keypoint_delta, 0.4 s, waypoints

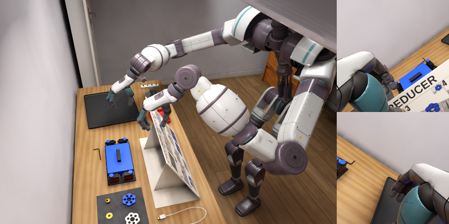R -229 816 1126, 1 100 0, -97 1 -24, 60, tips 21 18 153, 34 98 154, 9 98 154. L -36 667 792, -1 100 0, 99 1 17, 40, tips 21 -27 153, 29 -88 155, 6 -88 154. Base. Camera 943, 2 61 79, 100 -3 0

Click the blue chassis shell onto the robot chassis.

R500500501504501500496501498t500499500i500500500m500500500 L525450510504500501496500499t500499500i500500500m500500500 B500500500
